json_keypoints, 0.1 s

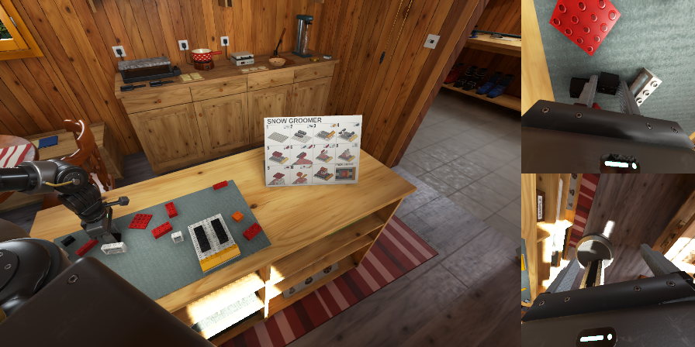R 460 -305 381, 0 0 -100, 0 -100 0, 110. L 244 682 27, 0 0 -100, -63 -77 1, 38. Base. Head 28 42. Camera 124 40 690, 66 35 -67, 47 -88 0
{"right": {"points": [459.7, -305.2, 500.9, 459.7, -240.3, 380.9, 459.7, -370.3, 380.9]}, "left": {"points": [244.3, 682.9, 147.2, 225.7, 660.0, 27.4, 262.1, 704.6, 27.1]}, "base": [0.0, 0.0, 0.000], "head": [0.488, 0.732]}

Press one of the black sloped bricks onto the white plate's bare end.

{"right": {"points": [459.7, -305.4, 500.8, 459.6, -240.4, 380.8, 459.6, -370.4, 380.8]}, "left": {"points": [244.1, 682.8, 146.7, 225.7, 660.0, 26.9, 262.1, 704.5, 26.6]}, "head": [0.486, 0.732]}
